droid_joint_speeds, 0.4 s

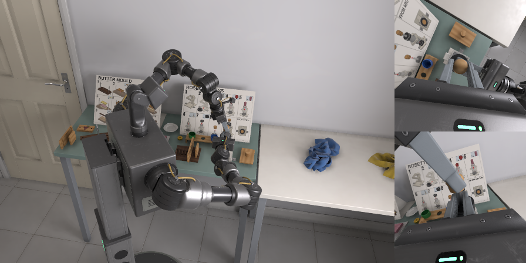R joints 64 4 -101 90 23 -31 -117, 566 212 177, 59 80 -9, 81 -59 0, 13. L joints 110 37 -105 113 -68 -6 -34, 564 212 221, 36 -13 -92, -35 -94 0, 32. Torso joints 790. Base. Camera -226 -1092 1368, 34 71 -61, 91 -42 1

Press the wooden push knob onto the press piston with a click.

[0.00, 0.00, 0.00, 0.00, 0.00, 0.00, 0.00, 1.00, -0.03, 0.00, -0.01, -0.01, 0.01, -0.02, -0.01, 0.80, -0.001, 0.000, 0.000, 0.000]
